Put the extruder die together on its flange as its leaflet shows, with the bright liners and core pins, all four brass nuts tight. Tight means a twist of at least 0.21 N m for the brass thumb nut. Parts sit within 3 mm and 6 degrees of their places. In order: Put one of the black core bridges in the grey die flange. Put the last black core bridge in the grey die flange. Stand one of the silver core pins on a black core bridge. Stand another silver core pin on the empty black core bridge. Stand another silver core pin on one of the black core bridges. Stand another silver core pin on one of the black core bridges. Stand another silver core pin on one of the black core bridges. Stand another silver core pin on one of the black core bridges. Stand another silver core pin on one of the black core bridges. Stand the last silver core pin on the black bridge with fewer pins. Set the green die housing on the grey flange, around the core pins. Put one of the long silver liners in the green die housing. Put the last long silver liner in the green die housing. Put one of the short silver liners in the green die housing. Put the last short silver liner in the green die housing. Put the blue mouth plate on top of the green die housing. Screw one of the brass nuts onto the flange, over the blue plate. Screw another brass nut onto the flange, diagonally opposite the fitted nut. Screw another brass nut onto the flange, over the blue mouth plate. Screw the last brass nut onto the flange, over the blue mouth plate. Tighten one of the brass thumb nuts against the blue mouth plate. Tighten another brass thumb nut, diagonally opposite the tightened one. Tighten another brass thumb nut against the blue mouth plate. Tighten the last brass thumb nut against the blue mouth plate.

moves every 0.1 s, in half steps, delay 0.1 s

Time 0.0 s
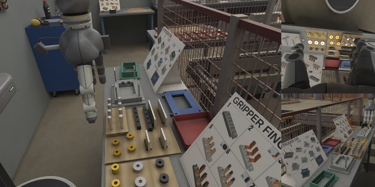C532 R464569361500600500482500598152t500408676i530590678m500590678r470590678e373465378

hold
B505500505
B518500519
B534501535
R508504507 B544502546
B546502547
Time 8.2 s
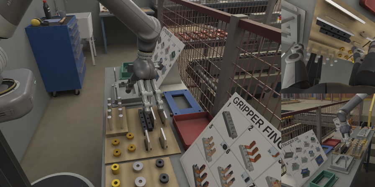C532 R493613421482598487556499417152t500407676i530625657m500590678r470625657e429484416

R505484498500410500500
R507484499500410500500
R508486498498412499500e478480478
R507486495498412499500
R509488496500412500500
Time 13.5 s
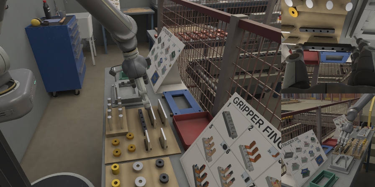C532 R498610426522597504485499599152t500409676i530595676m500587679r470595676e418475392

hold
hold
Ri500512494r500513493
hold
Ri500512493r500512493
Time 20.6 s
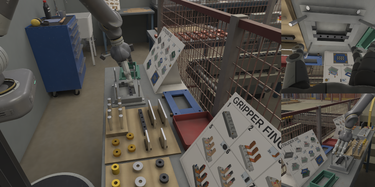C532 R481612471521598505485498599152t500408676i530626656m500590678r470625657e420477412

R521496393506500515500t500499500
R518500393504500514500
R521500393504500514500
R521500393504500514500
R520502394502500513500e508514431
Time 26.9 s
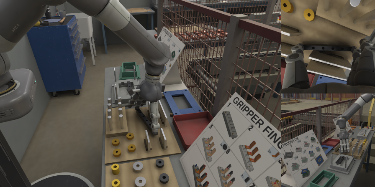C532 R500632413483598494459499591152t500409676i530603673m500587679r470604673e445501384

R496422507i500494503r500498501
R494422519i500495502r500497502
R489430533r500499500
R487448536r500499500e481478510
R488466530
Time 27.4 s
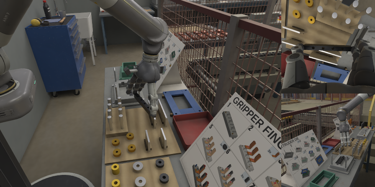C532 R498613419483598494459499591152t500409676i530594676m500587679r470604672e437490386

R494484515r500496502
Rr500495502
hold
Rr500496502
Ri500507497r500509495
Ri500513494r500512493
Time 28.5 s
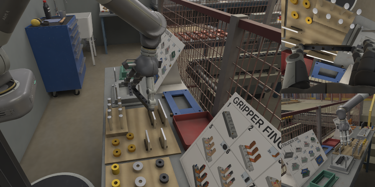C532 R497610421483598494459499591152t500410677i530614666m500587679r470619662e435489387

Rt500524507i500510492r500504496
hold
hold
R495478509
R489464524499502502500
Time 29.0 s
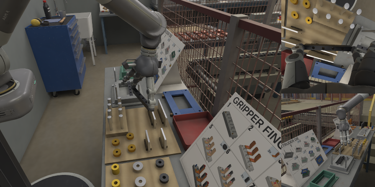C532 R497610422482598494459499591152t500410677i530626656m500588679r470621661e435489387

R478476552498506504500
R469500577498512508500
R463512592497514510500
R459514594499514511500
R457512595499514511500
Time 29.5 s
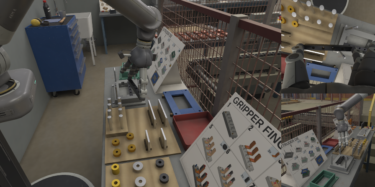C532 R489607440476597494467498595152t500410677i530626656m500588679r470621661e436489394

R459512594499514511500
R461514595500514509500
R459514594500514509500
R461514591501514510500
R466520582501514510500e521532532
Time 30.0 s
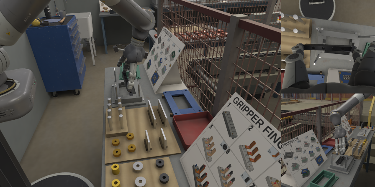C532 R478612466467594496481498598152t500410677i530626656m500588679r470621661e441495407

R477534554e521532523
R488546525502504501500e519530515
R495548509
R500542500
R501524498
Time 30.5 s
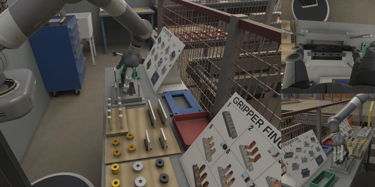C532 R474623477463593498487497599152t500410677i530626656m500588679r470621661e447503414

hold
hold
hold
R501498498
hold
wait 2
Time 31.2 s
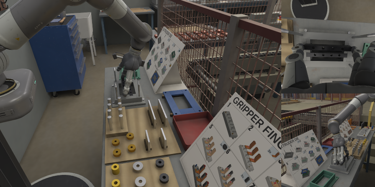C532 R474625476463593499487496599152t500410677i530626656m500588679r470621661e448505414

R500500500499500502500
R502504501500500504500
R502506501500500504500
R501504498
hold
R499500497
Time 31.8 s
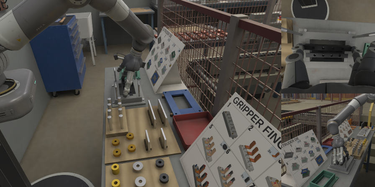C532 R474626476461592498487496599152t500410677i530626656m500588679r470621661e449507415

R501500498498500499500
R500502500496500500500
R502500501
R504500500499500497500
R500498500501500489500
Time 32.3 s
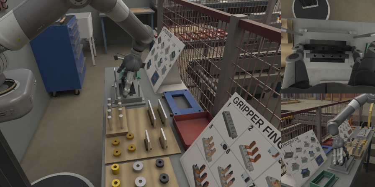C532 R474627476461592496487498599152t500410677i530626656m500588679r470621661e449507416

R494498499503500479500
R491498500505500475500
R491498500504500477500
R496498500502500485500
hold
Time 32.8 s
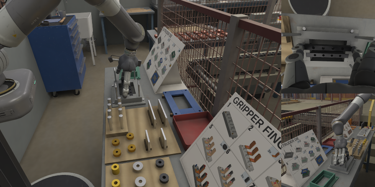C532 R473628476477597499487498599152t500410677i530626656m500588679r470621661e443499415

hold
hold
hold
R498500499t500518506i500501499m500472507r500503497
Rt500506502m500491503r500501499
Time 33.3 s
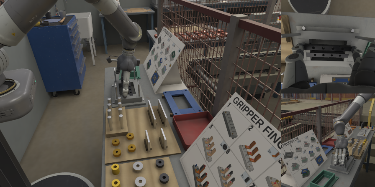C532 R473628476480598499486499599152t500410677i530626656m500588679r470621661e442498415

Rt500499500i500499500m500501500r500501500
hold
Ri500501499
Rr500501500
Rr500498502
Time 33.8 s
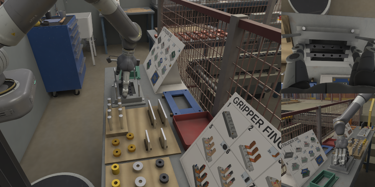C532 R473628476480598499486499599152t500409677i530621660m500588679r470620661e442497415

Ri500503497r500499501
Rr500500499
R500496500t500503499i500501499m500498499r500505495
R500474500t500511499m500490499
R501448498m500490499
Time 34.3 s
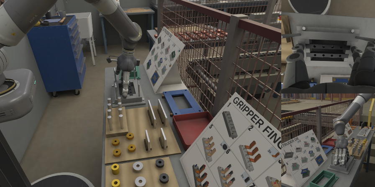C532 R473627476480598499486499599152t500410677i530623659m500588679r470618663e442497415

R499428493t500510499m500490499
R499424486t500508500m500489500
R499436465501506498500t500507500m500488500
R498456446502514496500t500507500m500488500
R497470432502524492500t500507500m500488500
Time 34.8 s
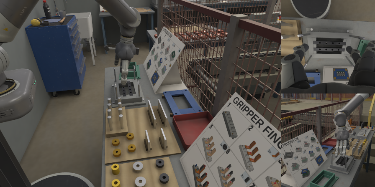C532 R473610472481598500488498599122t500424676i530622659m500569678r470619662e433487409

R497480427501530489500t500507500m500488500
R495488417501534489500t500508499m500488500
R496492409500534488500t500508499m500488500
R496496404500534488500t500509500m500488500
R495498410500532488500t500509500m500488500
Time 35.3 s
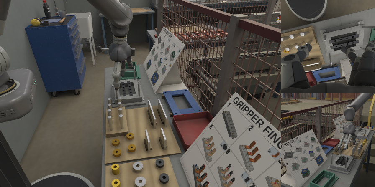C532 R472605451492600505516496599093t500435676i530622659m500551678r470619662e418474399

R497506427499528490500t500510500m500488500
R497516443498520492500t500510500m500488500
R500528463497510496500t500510500m500488500
R500534479498504499500t500511500m500488500
R500524491t500512500m500489500
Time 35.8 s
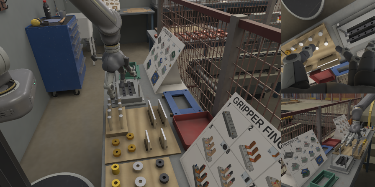C532 R471608433501600505537494593061t500448676i530622659m500533678r470619662e409470395

R498508499t500512500m500495500
Rt500512500m500496500
R500500500t500512500
Rt500513500m500498500
Rt500505500m500498500
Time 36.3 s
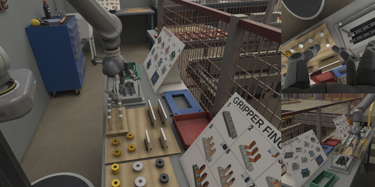C532 R471612432501600505538495593035t500465676i530622659m500523678r470619662e411471395

Rt500505498i500501499m500491497r500504496
Rt500504500i500502498m500499500r500505495
R500502500t500505499m500496499r500505496
R500516500t500509498i500499501m500490496r500502498
R500530500t500500501i500503497m500502500r500505495
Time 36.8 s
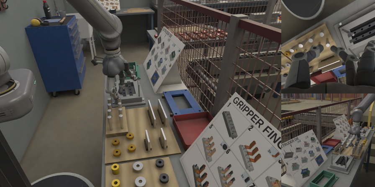C532 R471612432501600505538495593021t500474675i530621660m500518677r470619662e411471395

R500532500501500498500t500500501i500504496m500507502e525512496
R499526502m500509503r500503497e518510496
Ri500505496e509506500
R500504500r500503497
Ri500503497r500504497
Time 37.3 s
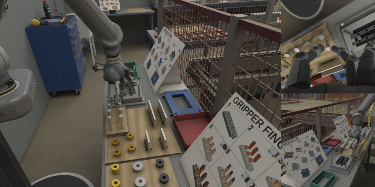C532 R471618432502600505538494593022t500476676i530622660m500521678r470617663e416474395

hold
hold
Rt500504500m500496500r500506494
Rt500505500m500495500
Rt500505500m500495500r500504496
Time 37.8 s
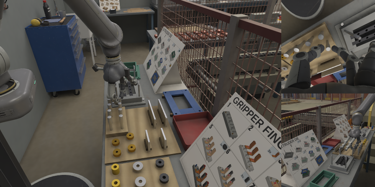C532 R471619432502600505538494593021t500477676i530625657m500521678r470621661e416473395

Rt500505500m500495500
Rt500501500m500499500
Rt500504498i500498502m500493497r500504497
Rt500509496i500493506m500486494r500499500
Rt500512495i500493506m500481492r500495504
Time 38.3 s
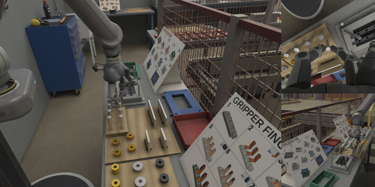C532 R471619432502600505537494593012t500481676i530624658m500516678r470621660e416473395

Ri500492506r500492506
Ri500492506r500492506
Rt500512495i500492506r500492506
Ri500492505r500492505
Ri500492505r500492505
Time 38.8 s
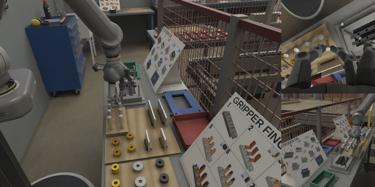C532 R471619432502600505537494593010t500482675i530611667m500515678r470611668e416474395

R500496500i500492505r500494504
R500476500i500492505r500494504
R501456503i500492504r500496502
R500450516i500495502r500499500
R506456535
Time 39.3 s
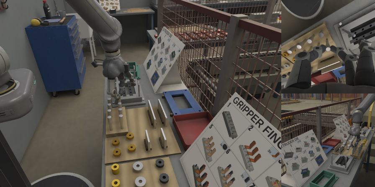C532 R471612433502600505537494593010t500482675i530599675m500515678r470601674e412471395

R514472562i500497501r500498501
R517488585499500502500
R517496598
R519496602
R518494599
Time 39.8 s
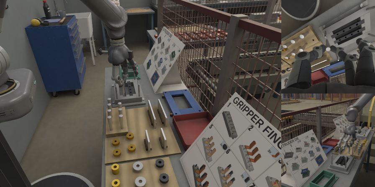C532 R475607453502600505537495593010t500482675i530595676m500515678r470599675e415473401

R519494597
R518494597
R515500588
R510514560
R507524533
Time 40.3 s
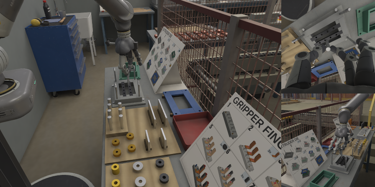C532 R480607479501600504537495593010t500482675i530595676m500515678r470599675e424480414

R502516513
R501504503
hold
hold
hold
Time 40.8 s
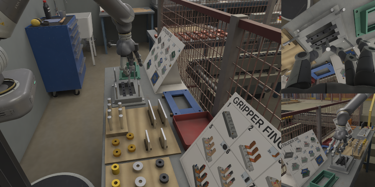C532 R481610481502600505537495593010t500482675i530595676m500515678r470599675e427483417

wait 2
R498502499503500499500
R496504500505500498500
R496504498
R498506499
R503506499
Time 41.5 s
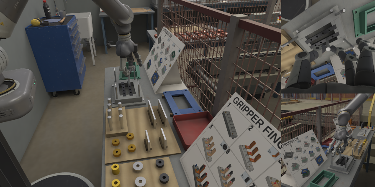C532 R480610481503600507537492592010t500482675i530595676m500515678r470599675e427483416

R503508499
R501510498
R498514499
R497516501
R500516500
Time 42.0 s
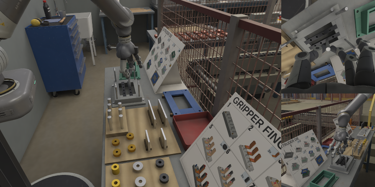C532 R480613481503600507537492592010t500482675i530595676m500515678r470599675e428484416

R500510500
hold
hold
hold
Rt500509497m500486494r500499500
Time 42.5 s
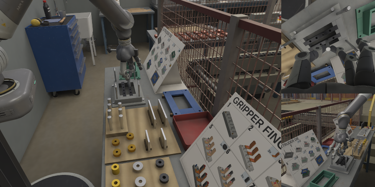C532 R480616481503600507537492592010t500482675i530595676m500515678r470599675e429485417

Rt500503499m500495498
R500500500t500499500m500501500r500501500
Rt500498500m500502500r500501500
Rt500497500m500503500
Rt500497500
hold
Ri500513493m500502500r500511493
Rt500499500i500517491r500514491
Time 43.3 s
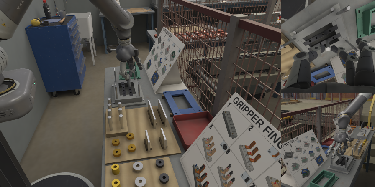C532 R480616481503600507537492592018t500478676i530595676m500519678r470599675e429485417

Ri500517490r500515490
Rt500499500i500515489m500501500r500515489
Ri500513490r500512491
hold
R500496500i500505496r500504497
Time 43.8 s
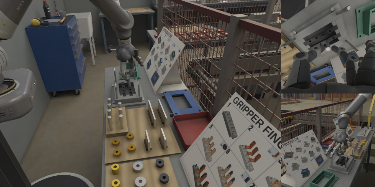C532 R480616481503600507537492592021t500477676i530619661m500521678r470621660e429485417

R500474500i500502498
R500452496
R492446477500504500500i500501499r500502498
R483452456499510502500
R473468433499520502500
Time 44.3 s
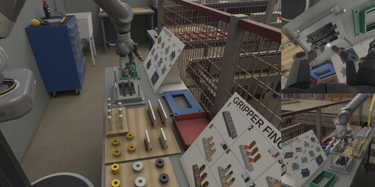C532 R480607479503600507538492592021t500476676i530624657m500521678r470623659e424480414

R469484416497526501500
R463494409497528501500
R463496406499528502500
R463498406499528502500
R463500409499528502500
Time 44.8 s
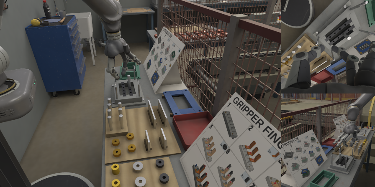C532 R471602457504600506559493581021t500476676i530625657m500521678r470623659e409470405

R465506414496530503500
R470512422496530503500
R476520436499522502500
R481528451499512502500
R488534468
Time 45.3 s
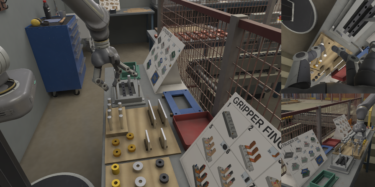C532 R462605435505600504578494563021t500476676i530625657m500521678r470623659e397465401

R494536483
R498522492
hold
hold
hold
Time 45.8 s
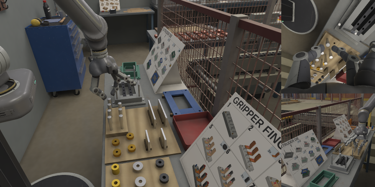C532 R460612430504600503579495561021t500476676i530625657m500521678r470623659e401466400

hold
R500518500e517506494
R499534502
R500534500
R500524500
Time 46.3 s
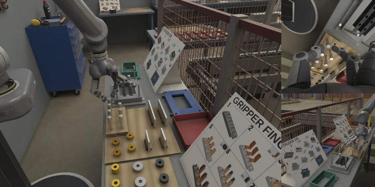C532 R460615430504600503579495561021t500476676i530625657m500521678r470623659e404468399

R497512501
hold
hold
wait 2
Rt500505500m500495500r500502498
hold
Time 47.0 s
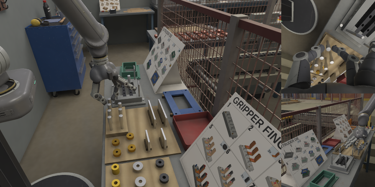C532 R460618430504600503579495562021t500476676i530625657m500521678r470623659e407469400

Rm500495500
Rt500505500m500495500
Rt500502499m500496498r500502498
Rt500506497i500495504m500489495r500499500
Rt500510495i500493506m500483492r500496504
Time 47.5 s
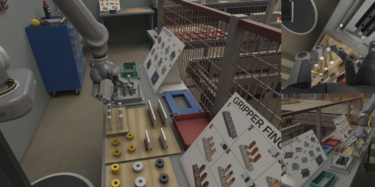C532 R460618430504600503579495562013t500481676i530624657m500517678r470622660e407469400

Rt500512495i500492506m500482492r500493505
R500500500i500492506r500493505
Ri500492506r500492506
Ri500492505r500492505
Ri500492505r500493505
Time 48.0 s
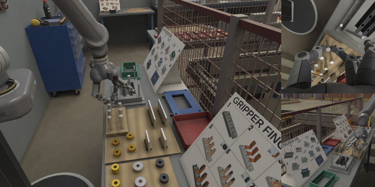C532 R460619430504600503579495562010t500482675i530612666m500516677r470611668e407469400

Ri500492505r500496502
R500486500i500492504r500496502
R500464500i500492504r500499500
R500442500i500493504r500496502
R501426503
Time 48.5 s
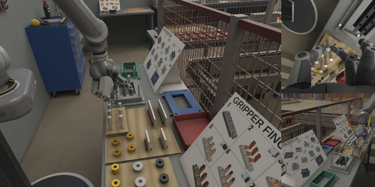C532 R460613430504600503579495561010t500482675i530600673m500516677r470604672e404468399

R502420508i500495503r500495502
R504422518
R508428532500498500500r500496502
R512434545499494502500r500496502
R517446564499490502500
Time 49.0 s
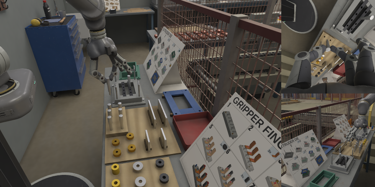C532 R461593436505600503578494563010t500482675i530595676m500516677r470598675e388463401

R521462582500486500500
R522480592500484500500
R523496595500482500500
R523512595502482501500
R522524592502482501500
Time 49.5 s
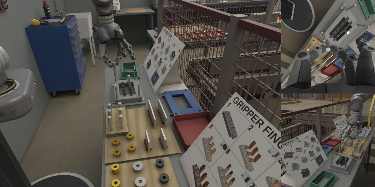C532 R467586459504600503568495573010t500482675i530594676m500516677r470595676e396465404

R520538584500486500500
R516550570501490498500
R512562552503494499500
R509570533e553534520
R505566516
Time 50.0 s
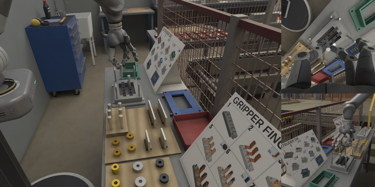C532 R471599478502600503560496580010t500482675i530594676m500516677r470595676e415474413

R502554508
R500534500
R499514497
R499502497501498498500
hold
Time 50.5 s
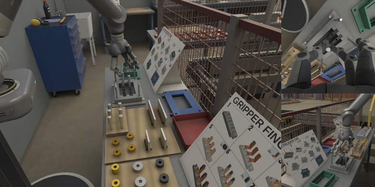C532 R472610480503600504560495580010t500482675i530594676m500516677r470595676e422479416

hold
hold
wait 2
R497502501
R496504503
R497504501
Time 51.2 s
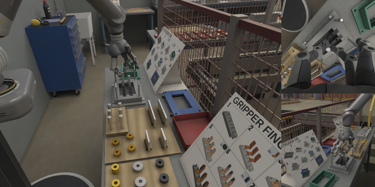C532 R471610480503600504560495580010t500482675i530594676m500516677r470595676e422479416

R500506500
R501506498
R501508498
R500510500
R499514502
